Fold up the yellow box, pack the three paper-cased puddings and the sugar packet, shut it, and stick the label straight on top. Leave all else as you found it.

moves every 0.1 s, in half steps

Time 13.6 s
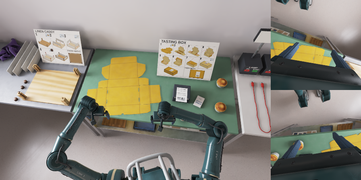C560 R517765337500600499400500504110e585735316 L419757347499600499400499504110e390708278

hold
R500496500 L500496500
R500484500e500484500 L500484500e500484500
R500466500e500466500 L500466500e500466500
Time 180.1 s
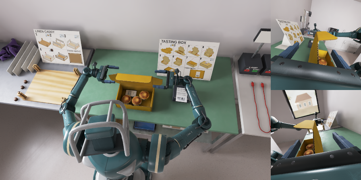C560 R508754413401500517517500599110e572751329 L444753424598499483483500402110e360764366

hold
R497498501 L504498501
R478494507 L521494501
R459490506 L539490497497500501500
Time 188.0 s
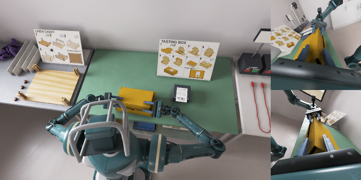C560 R488777373407518533517442580046e584753296 L453776381598518492483557420045e341771338

hold
hold
hold
R499510497473500503506 L501508498476500508507
R498516493449502507500 L500514494452498514500
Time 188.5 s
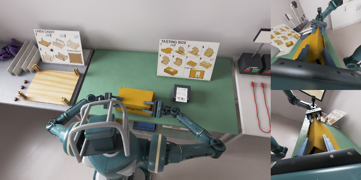C560 R488778373407519531517449584047e584753297 L453777381598520491482551416050e341770339

R500518494438502507500 L498516493442498519500
R500516496437502504500 L500516494441498521500
R500518500446502501500e500480528 L501518498452498521500
R500520500458502497500e500484523 L500520500464500517500
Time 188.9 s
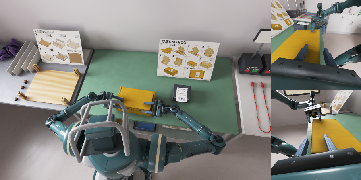C560 R488781372407528522520490597052e584749302 L453781380594529483479509403052e341766344

R498520499476500495500 L500518500481500510500
R498518499 L501516498495500507500
R500510500499500497500
hold
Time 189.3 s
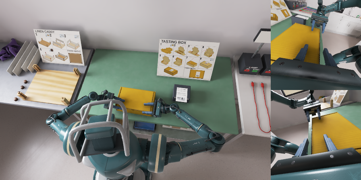C560 R488785372407532519520500598052e584749304 L453784379592533480479500402052e342766346

R500502500
hold
hold
hold
R530466498495506507478 L477468511499498502460
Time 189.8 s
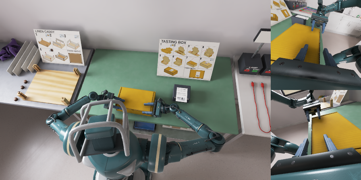C560 R488784372407532519521501598052e584749304 L452783380592533480479500402052e342766346

R560432499488514515500 L451440522500496506460
R577432505482524525500 L437442532501490513460
R583452512474532535500 L433458543501486520460
R587462517473534539500 L428466550502484522500
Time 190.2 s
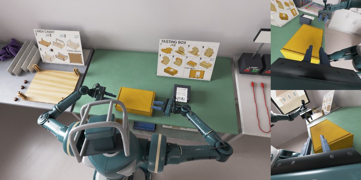C560 R506771373408517535538522590030e587742291 L438771388589543489488499401019e335755344

R589466520473534537500 L427468552502484522500
R588472522472534535500 L428468550503486520500
R586478526470530534500 L431470547501486520500
R585486529469528531500 L457482529501490513500
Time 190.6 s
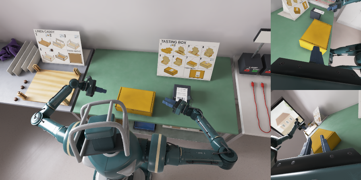C560 R526765378416504554548552571030e588735281 L423764399583556499499500400000e331745342

R584492531470528529500 L488494510
R580498532470526529500
R571500533468526529500
R550504533468526529500
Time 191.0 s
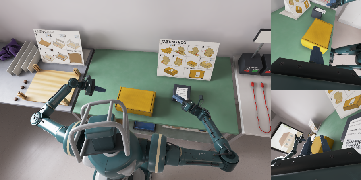C560 R542765385429501570546577545030e588733279 L422764399582557500500500400000e330745342

R521506531468526529500
R484508531469526527500
R459510530471526528500
R450512524475522523500
